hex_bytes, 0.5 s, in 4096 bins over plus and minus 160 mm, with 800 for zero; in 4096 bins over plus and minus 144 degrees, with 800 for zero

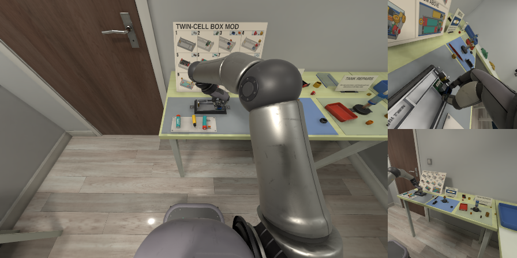R 118 427 427, 4 100 -4, 100 -4 -4, 5, tips 13 27 104, 13 51 105, 6 37 53, -8 36 47. Base. Camera 456, 0 82 58, 100 0 0

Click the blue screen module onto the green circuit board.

7FE80384E800800800FFF800800800800800800800800800800800800800800800
